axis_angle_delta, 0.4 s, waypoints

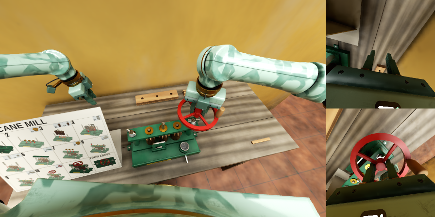R 390 -107 227, -1 -1 -100, -27 -96 1, 30. L 481 359 152, 5 -13 -99, 93 36 0, 32. Base. Camera 125 5 622, 57 4 -82, 6 -100 0

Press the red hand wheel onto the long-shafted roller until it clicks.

right position: -2.2 6.9 2.2; rotation: 0.01 0.00 1.00 25.7; gripper: 0.0
left position: 0.0 0.0 0.0; rotation: 0.36 -0.02 -0.93 0.1
base: 0.0 0.0 0.0
